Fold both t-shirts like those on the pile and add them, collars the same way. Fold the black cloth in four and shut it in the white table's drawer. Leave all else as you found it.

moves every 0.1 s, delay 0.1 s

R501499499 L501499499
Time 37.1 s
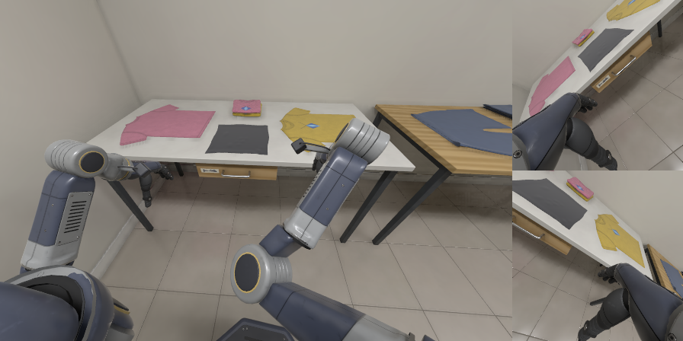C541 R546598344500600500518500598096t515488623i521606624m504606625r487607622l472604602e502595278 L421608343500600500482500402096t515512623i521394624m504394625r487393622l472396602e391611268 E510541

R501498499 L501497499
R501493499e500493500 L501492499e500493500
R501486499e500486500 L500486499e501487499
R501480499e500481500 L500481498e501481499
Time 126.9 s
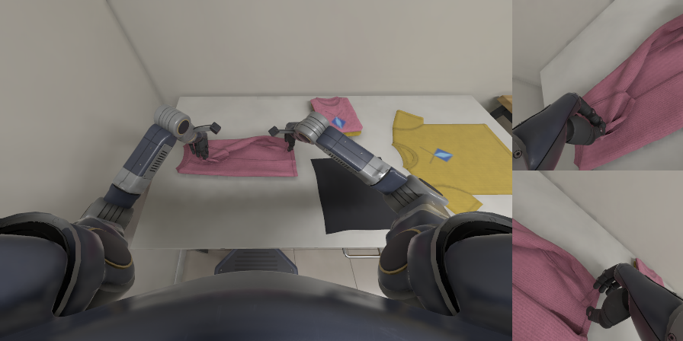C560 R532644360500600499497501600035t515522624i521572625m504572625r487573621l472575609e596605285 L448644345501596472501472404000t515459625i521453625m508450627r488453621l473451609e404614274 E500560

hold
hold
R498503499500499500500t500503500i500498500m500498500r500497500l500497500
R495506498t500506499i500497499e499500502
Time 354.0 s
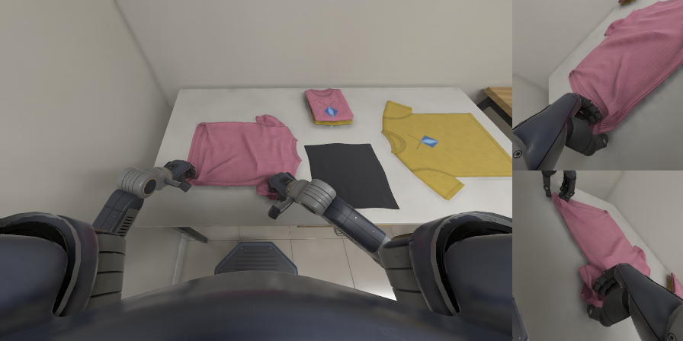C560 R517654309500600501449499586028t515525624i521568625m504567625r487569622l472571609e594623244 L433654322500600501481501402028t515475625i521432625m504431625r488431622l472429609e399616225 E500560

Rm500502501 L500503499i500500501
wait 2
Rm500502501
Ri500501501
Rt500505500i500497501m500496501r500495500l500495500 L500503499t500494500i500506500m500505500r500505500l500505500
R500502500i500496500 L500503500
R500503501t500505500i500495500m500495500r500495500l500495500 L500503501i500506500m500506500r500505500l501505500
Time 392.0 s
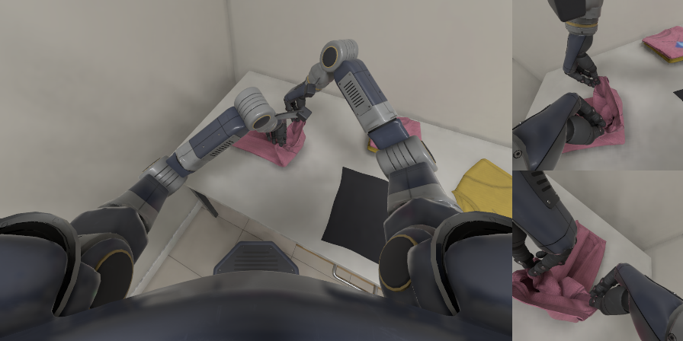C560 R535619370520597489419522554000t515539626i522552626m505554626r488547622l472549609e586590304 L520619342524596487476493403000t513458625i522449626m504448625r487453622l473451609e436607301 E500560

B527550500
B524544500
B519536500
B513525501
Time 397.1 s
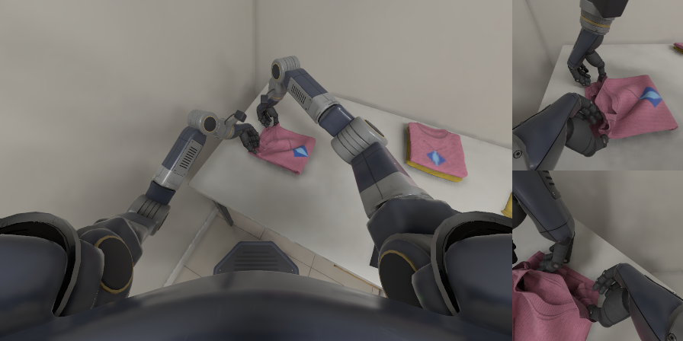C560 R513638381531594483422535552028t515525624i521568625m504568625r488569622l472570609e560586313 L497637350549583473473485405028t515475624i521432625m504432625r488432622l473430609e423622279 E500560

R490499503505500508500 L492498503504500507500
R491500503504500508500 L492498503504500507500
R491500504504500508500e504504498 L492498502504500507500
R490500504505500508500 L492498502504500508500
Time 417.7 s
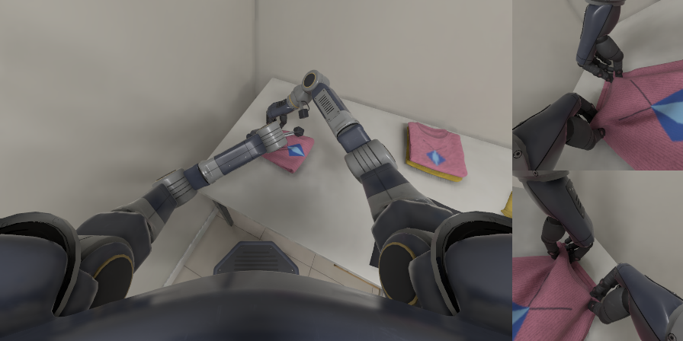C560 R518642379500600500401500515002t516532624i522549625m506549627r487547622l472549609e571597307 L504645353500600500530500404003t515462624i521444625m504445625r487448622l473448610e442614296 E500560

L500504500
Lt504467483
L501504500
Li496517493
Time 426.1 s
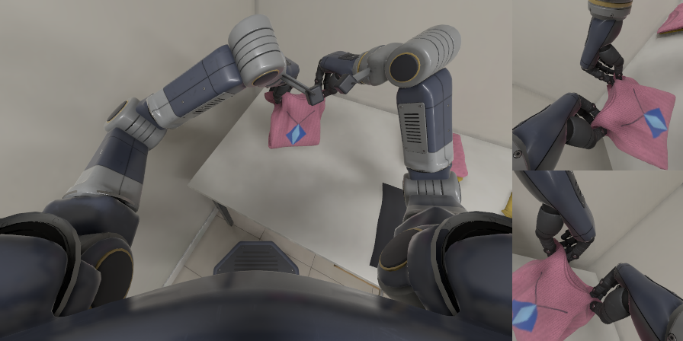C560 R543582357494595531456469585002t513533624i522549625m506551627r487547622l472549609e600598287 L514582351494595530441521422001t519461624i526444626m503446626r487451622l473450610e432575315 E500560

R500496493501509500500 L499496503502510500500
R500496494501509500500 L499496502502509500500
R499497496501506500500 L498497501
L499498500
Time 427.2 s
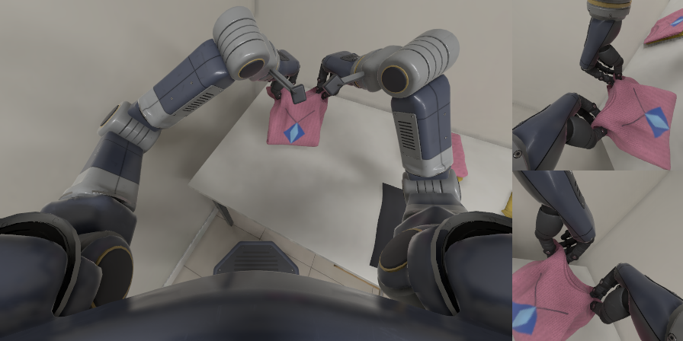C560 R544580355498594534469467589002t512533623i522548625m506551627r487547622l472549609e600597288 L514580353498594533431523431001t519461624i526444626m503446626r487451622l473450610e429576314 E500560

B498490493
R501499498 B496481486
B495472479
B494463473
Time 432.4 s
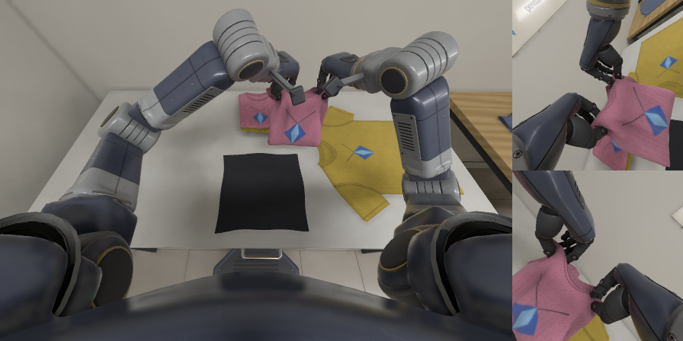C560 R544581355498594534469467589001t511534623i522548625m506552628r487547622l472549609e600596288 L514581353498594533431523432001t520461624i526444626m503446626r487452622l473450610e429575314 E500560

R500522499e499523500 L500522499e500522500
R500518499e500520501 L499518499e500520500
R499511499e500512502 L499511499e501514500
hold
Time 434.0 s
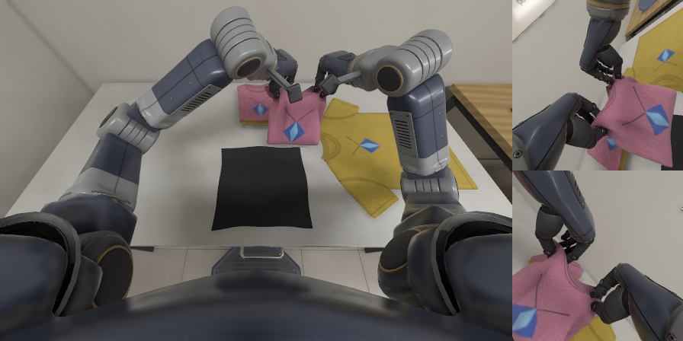C560 R542581358498594534469467589001t511534623i522548625m506552628r487547622l472549609e599597289 L512580356498594534431523432001t520461624i526444626m503446626r487452622l473450610e428577314 E500560

R483501519502499500500 L483502519501500500500
R484501518502500500500 L484502518502500500500
R484502517 L484501517
R484502518502500500500 L484501518
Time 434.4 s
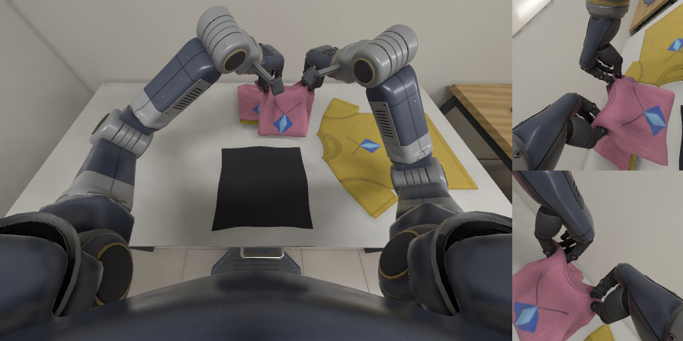C560 R534582367498593536468466588001t511534623i522548625m506552628r487547622l472549609e593595295 L504582365497593536431525432001t520461624i526444626m503446626r487452622l473450610e422579311 E500560

R484501518 L484502519501500499500e490502496
R484501518 L483502518502500500500
R484501518502500500500 L484501518
R485502518e490495509 L484502518501500500500
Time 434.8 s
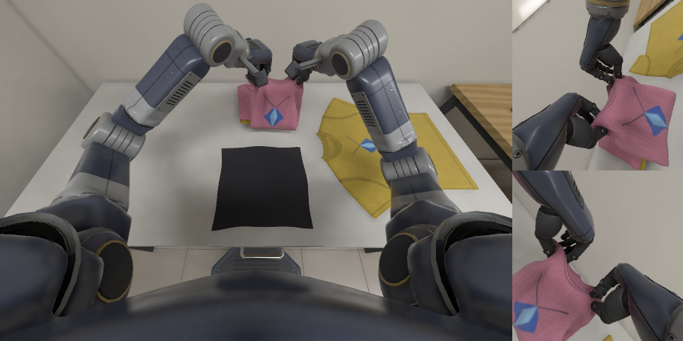C560 R528583375498593537468464588001t511534623i522548625m506552628r487547622l472549609e589594299 L498583373497593538431526432001t520461624i526444626m503446626r487452622l473450610e419580310 E500560

R485502518502500501500e490494509 L484502518
R484501518 L484501518502500500500
R485501518502500500500 L484501518
R485502518 L484502518
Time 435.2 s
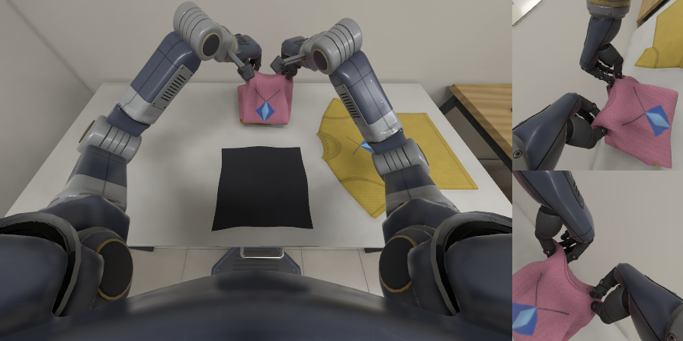C560 R521584383497592539468462587001t511534623i522548625m506552628r487547622l472549609e584592303 L491584381497592539431527433001t520461624i526444626m503446626r487452622l473450610e417581308 E500560

R486502517502500500500 L486502518502500499500
R491504515 L491504515
R496507513502500500500 L496507512502500500500
R500508512 L500508511
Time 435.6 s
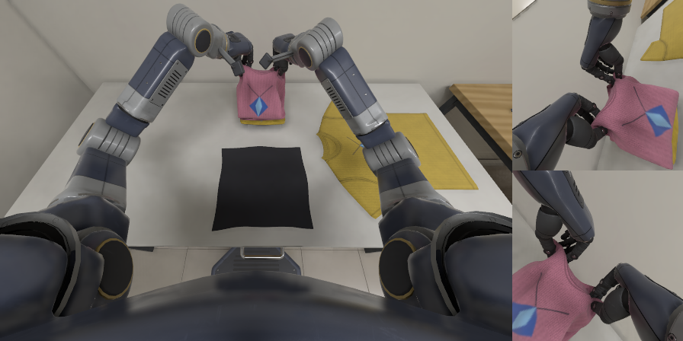C560 R516586391498591541468461586001t511534623i522548625m506552628r487547622l472549609e579590307 L486586389498591541431528433001t520461624i526444626m503446626r487452622l473450610e416582308 E500560

R500508511502500501500 L500508512502500501500
R499508511503500501500 L500507512503500500500
R499508512 L499507512
R500507512502500500500 L499508511502500500500e503501501
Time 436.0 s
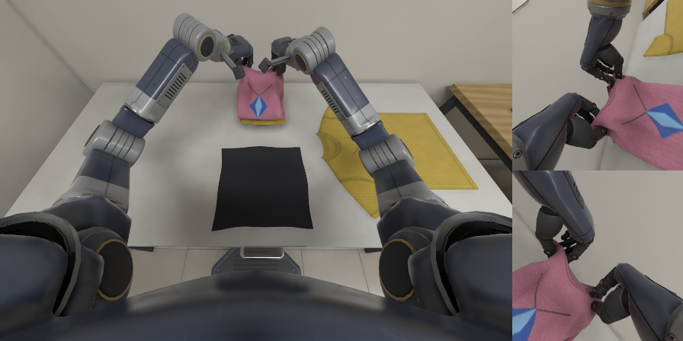C560 R515590397497590543468458585001t511534623i522548625m506552628r487547622l472549609e578592306 L486589395497590543431530434001t520461624i526444626m503446626r487452622l473450610e417583308 E500560

R500508512502500500500 L499508511e503500501
R500511512502500500500 L499510512502500500500e504502501
R499512512502500500500 L499512513502500500500t500467483
R499513512502500500500 L499514513502500500500
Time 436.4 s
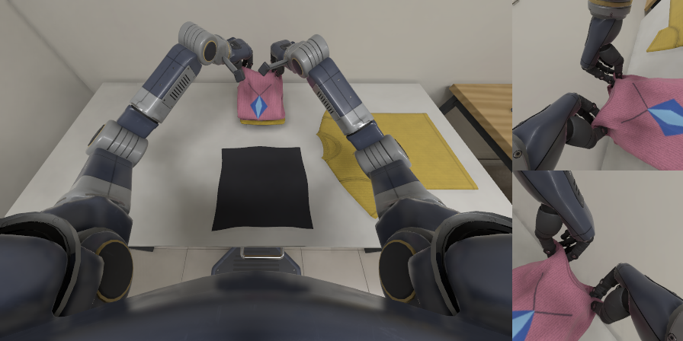C560 R515595404497589546468456584001t511534623i522548625m506552628r487547622l472549609e575593307 L486595402497589546431531435001t520461624i526444626m503446626r487452622l473450610e419584308 E500560

R499513512503501500500 L499513512502500500500
R499513512 L499513512503500500500
R499513513502500500500e496500501 L499513512
R499513513502500501500e496499502 L499514512502500500500
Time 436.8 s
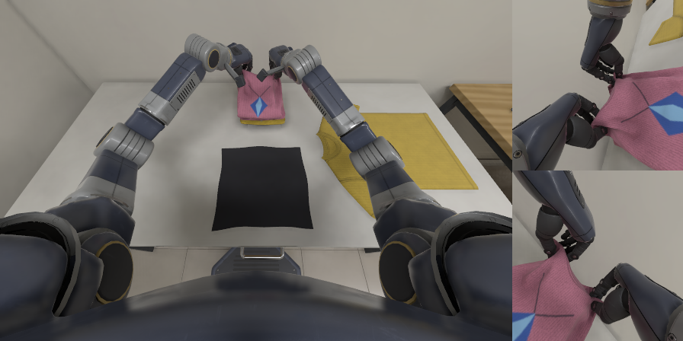C560 R515601410497588548468453583001t511534623i522548625m506552628r487547622l472549609e573594307 L485601408497588548431533435001t520461624i526444626m503446626r487452622l473450610e422586309 E500560

R500512512502500501500 L499512511
R500507506 L499507507501500500500
hold
R500499498
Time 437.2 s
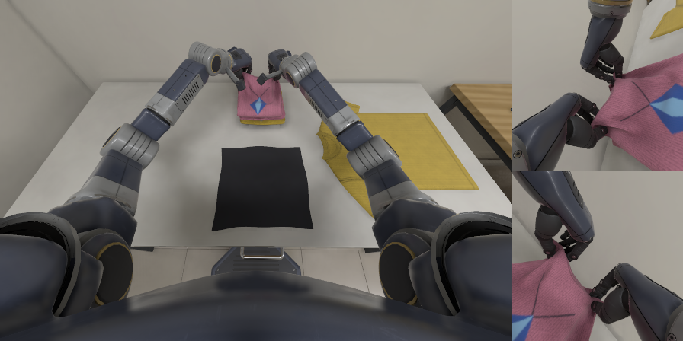C560 R514604413497587550469452582001t511534623i522548625m506552628r487547622l472549609e572594307 L485604412497587549431534436001t520461624i526444626m503446626r487452622l473450610e424587309 E500560

hold
hold
hold
R501499500 L501499498
hold
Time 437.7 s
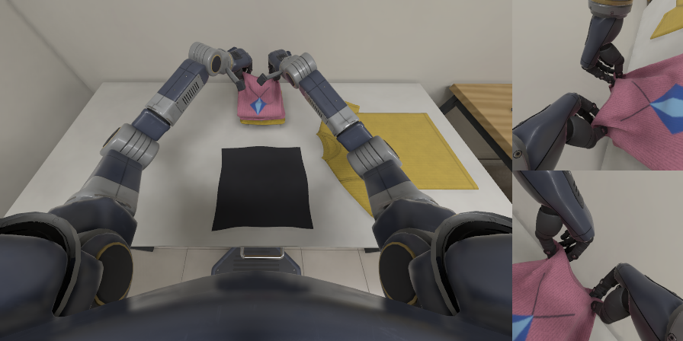C560 R514605413497587550469452582001t511534623i522548625m506552628r487547622l472549609e572595307 L485604412497587549431534436001t520461624i526444626m503446626r487452622l473450610e424587309 E500560

hold
L500499499
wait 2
R501505502 L499505503
R501511506499500499500 L498511507500501501500
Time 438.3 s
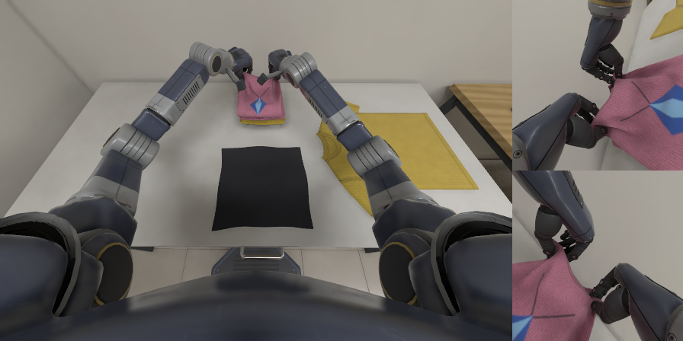C560 R515605414497587550469452582001t511534623i522548625m506552628r487547622l472549609e572594307 L485604412497587550431534436001t520461624i526444626m503446626r487452622l473450610e424587309 E500560

R501515508 L498515508499501501500
R500514509499500500500 L498514508499500500500
R500514508 L500514507499500500500
R500513507499500500500 L500513507499500500500
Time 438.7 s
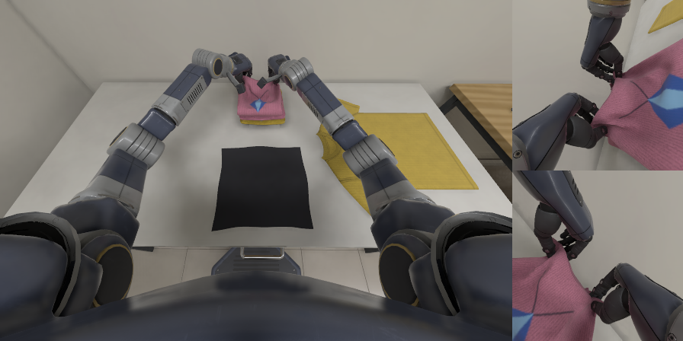C560 R515611418497588548468454583001t511534623i522548625m506552628r487547622l472549609e569594308 L484611416497588548431533436001t520461624i526443626m503446626r487452622l473450610e427588310 E500560

R501511505498500500500 L500511505499500500500
R501508504 L499508503499500500500
R500507502 L499507502499500500500
R500508502499500500500 L500507502
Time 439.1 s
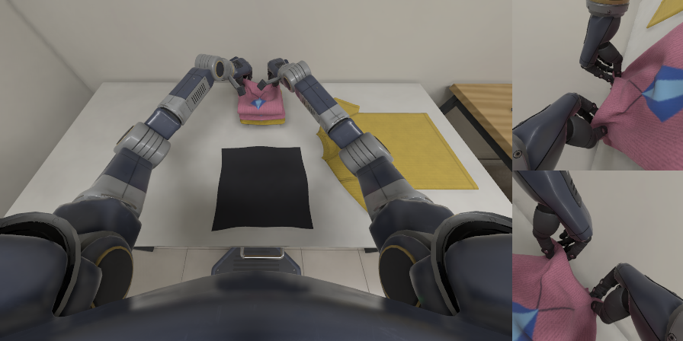C560 R515616420497589546468455584001t511534623i522548625m506552628r487547622l472549609e567594309 L484616418497589546431531435001t520461624i526443626m503446626r487452622l473450610e430588311 E500560

R501508502 L500508502499500500500
R501508502499500500500 L500508502
R500509502 L500507502499500500500
R500509503499500500500 L500507502
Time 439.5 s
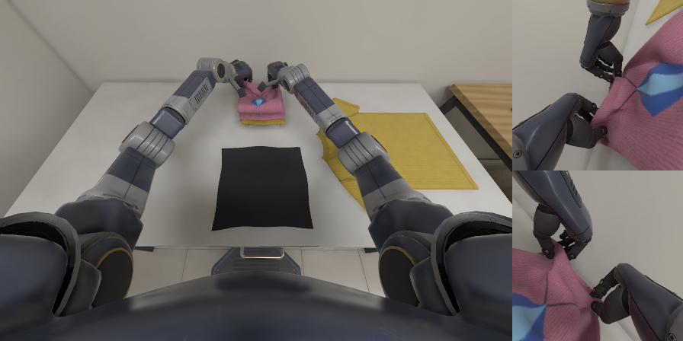C560 R515619422497589545468457584001t511534623i522548625m506552628r487547622l472549609e565593310 L485620420497589545431530435001t520461624i526443626m503446626r487452622l473450610e433588311 E500560

L500506501
hold
hold
hold
hold
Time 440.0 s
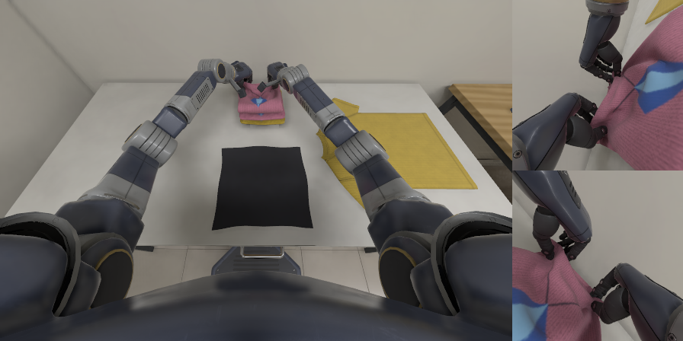C560 R515620423497590544468457585001t511534623i522548625m506552628r487547622l472549609e564593311 L485621421497589545431530434001t520461624i526443626m503446626r487452622l473450610e435587313 E500560

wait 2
R502509502t508532486i497481491l500501500 L498505501499500500500t499468484i494519492
R502511504t507521492i498492496m499494495r499507501l499506501 L497506503t498480491i494511495m501504497r500494500l499495500
R502510504500500499500t505502499i500510501m498511500r499515501l498515501 L498506504500500500500t495502499i495497499m501491499r499484500l498488501
R502509504t505489501i500521501m499516498r500522500l500521500 L498505504t494516501i496488500m501489499r500483500l499479500
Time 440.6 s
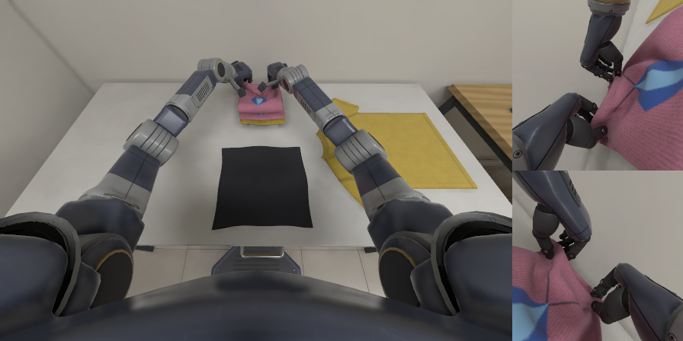C560 R515621424497589545468457584002t511535623i521550626m505553627r487551622l472552610e563593312 L484621422497590544431530434002t520461624i525442626m503445626r487449622l472447610e436587313 E500560

R501507505501501500500t504485502i500519500 L498503504501500500500t496519501i498487499m501487499r501482500l501483499
Rt504482503i499516498m500512498r501510499l501508499 L499501502t497519501i497487499m500488500r501491500
R500506502501500500500t503483503i500506499m500505499l501505499 L499501501501500500500t497516500i498494499m500494500r501495500l501496499
R501506502t504483503i500501500 L499501502502500500500t498513500i500499500l500498500
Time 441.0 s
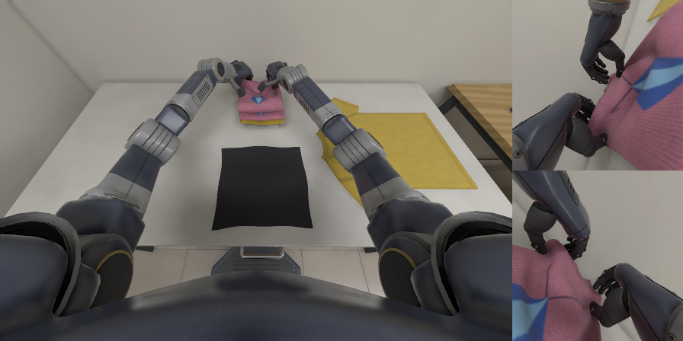C560 R515620426497589546469456584026t514530622i521572625m504570625r487571622l472571609e562592312 L484621424497589545431531435032t515475623i521428625m504429625r488430622l472428609e437586313 E500560

R501501501501500500500t504484502 L500495501502500500500t499510501i501502501
R500496499502500500500t503484502 L500489499502500500500t501496501i500500501r500502500l500502500
R500491498503500500500i500499500 L500484498503500500500t502482498i500504499m500503499
R500487497504500500500t502488501 L500482497504500500500t503470494i499509498m500505499e492496500
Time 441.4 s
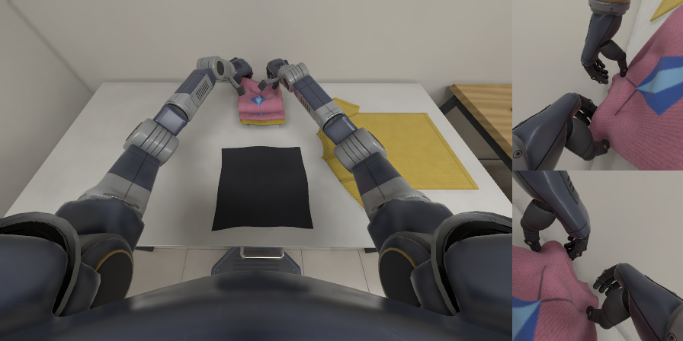C560 R515618426497588548468454583036t516520624i521572626m504571625r487571622l473574609e563592311 L484618424497588548431533436037t514481624i521428626m504428625r488430622l472428609e436586312 E500560

R500484496504500501500t501493501 L500482496504500500500t503474492i500511497m500506498r500502500l500502500
R499483497503500501500t500498501 L501484497503500500500t501488497i500506499m500504499r500503500l500503500
R500489498t499507500 L501490498t500501501i500501500m500503500r500504500l500504500
Rt498510499 Lt499507503i500498501m500501501r500504500l500504500
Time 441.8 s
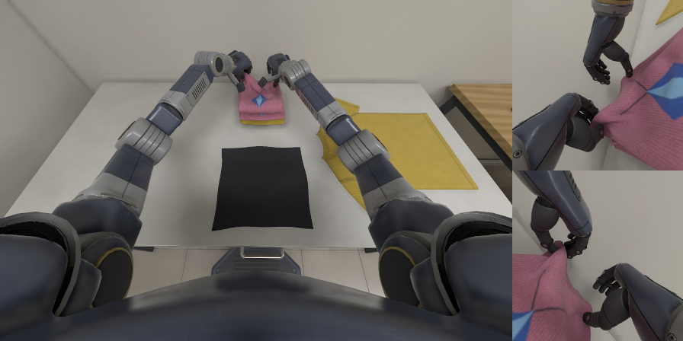C560 R515612425497585552469450580045t517512626i521571625m504571625r487571622l473574609e565592310 L484612423497585552431536437006t517457619i521436624m504434623r488433622l472431609e432585312 E500560

Rt498509499 L500499498t499507503r500503500l500503500
Rt499505499 Lt499506503r500503500l500503500
Lt500505502i500499501
Li500499501m500500501
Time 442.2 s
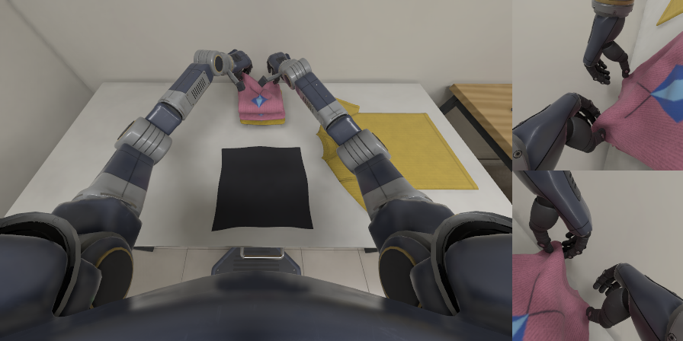C560 R515612425497585552469450581035t515522624i521571625m504571625r487571622l473574609e565592310 L484611423497585552431536437016t515465623i521434625m504435624r488438622l472436609e432585312 E500560

R499499498 Lr500501500l500501500
Lt499509501i500498500m500497501r500493500l500493500
Lt499511501i500496500m500494500r500491500l500490500
R500499498 L500499497i500496500m500495500
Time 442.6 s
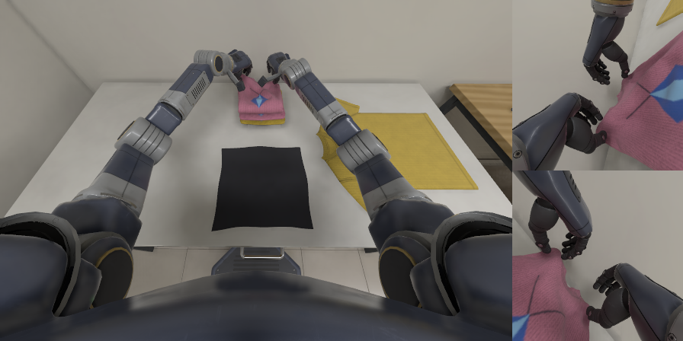C560 R515612425497585552469450581034t515522624i521571625m504571625r487571622l473574609e565592310 L484611423497585552431536437023t515471624i521433625m504433625r488435622l472432609e432585312 E500560

hold
hold
hold
hold
R502489498500500499500e503492503 L498490498
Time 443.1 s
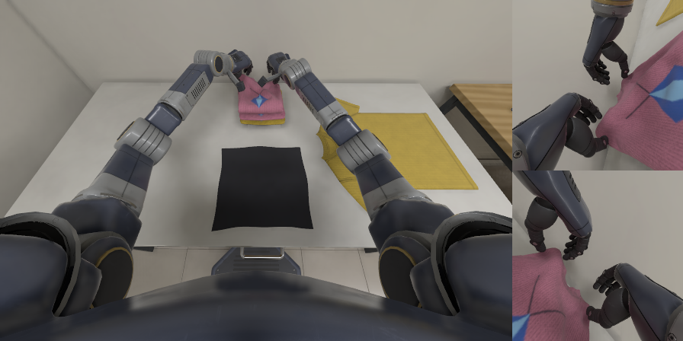C560 R515612425497585552469450581034t515522624i521571625m504571625r487571622l473574609e565592310 L484611423497585552431536437033t515477624i521429625m504429625r488429622l472426609e432585312 E500560

R505479497499501498500 L495480497499500498500
R506474497499501497500 L494476496499500497500
R506476496498500498500 L494478495498499497500
R510481492493500499500 L491481492493496498500
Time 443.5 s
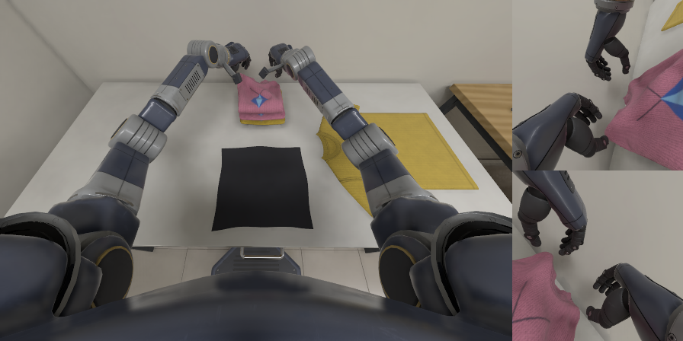C560 R517603424500586551468452581034t515522624i521571625m504571625r487571622l473574609e567588311 L482604422499586551432537437033t515477624i521429625m504429625r488429622l472426609e430583312 E500560

R514486487488500499500 L487485489489494498500
R515488484487500500500 L485488487487493498500
R515488483487499500500 L485489486486492498500
R516488483486499500500 L486488485486492498500
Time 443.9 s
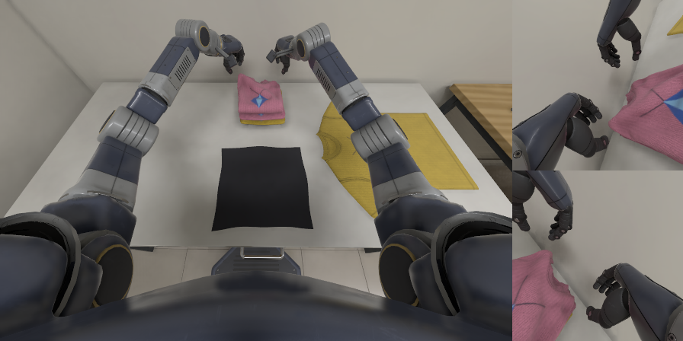C560 R523598419500593536468466588034t515522624i521571625m504571625r487571622l473574609e570583313 L476598417498593536440528425033t515477624i521429625m504429625r488429622l472426609e427578313 E500560

R516488483486500500500 L486488486486492498500
R516489484486500500500 L485488486486493499500
R516489484486499500500 L485488486487493499500e500479503
R516489484486499500500 L485489487487492498500
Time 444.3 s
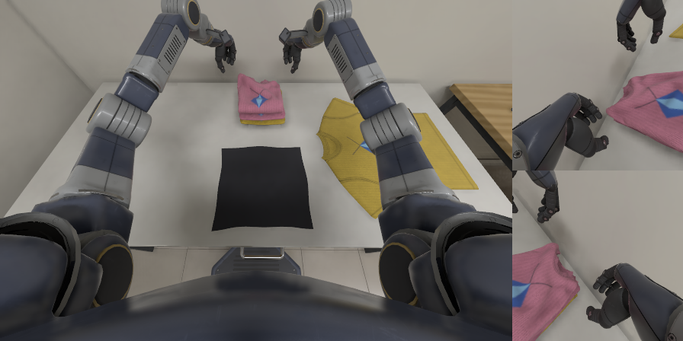C560 R530593411500599516467485593034t515522624i521571625m504571625r487571622l473574609e572576314 L470593410498599515449512415033t515477624i521429625m504429625r488429622l472426609e426571314 E500560

R514489485487500500500 L485490488487493498500
R508493490492500500500 L492493491492496499500
hold
hold
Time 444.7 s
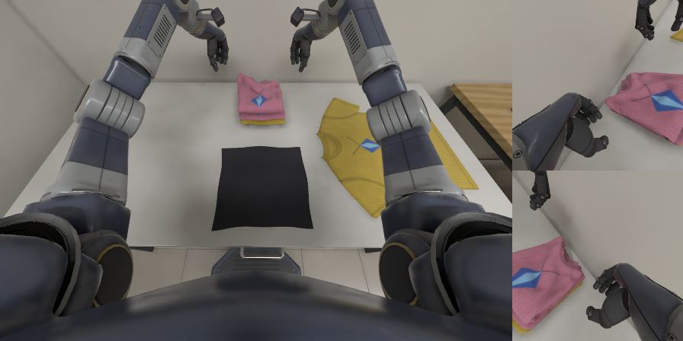C560 R535590406500600501466499594034t515522624i521571625m504571625r487571622l473574609e572569315 L465590406500600500457500410033t515477624i521429625m504429625r488429622l472426609e426564315 E500560

R500499499
Lt501500500i500499500
Lt515494500i501489501m500495501r500499500
Lt541474492i502465497m499473504r499488502l499496500
Lt550454477i504441482m500452499r498468500l495483498
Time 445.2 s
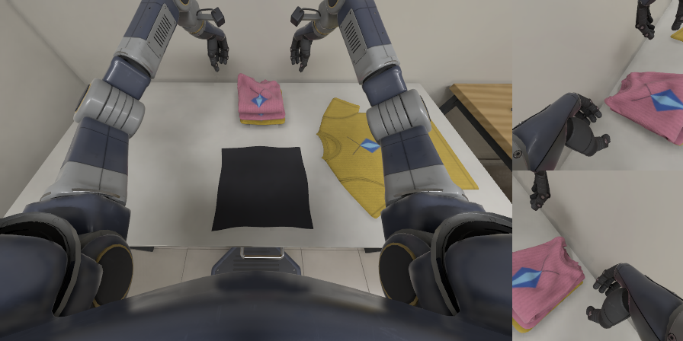C560 R535590406500600501466500594034t515522624i521571625m504571625r487571622l473574609e572569315 L465590406499600500457500410035t524475625i521422626m504426626r488428622l472426609e426564314 E500560

Lt535441461i505445474m500438485r496440485l491468490
Lt501440455i504465476m501451479r496443476l490461481
Lt489462471r497467482l494470480
Lt488483488i501494494m500489491r499490492
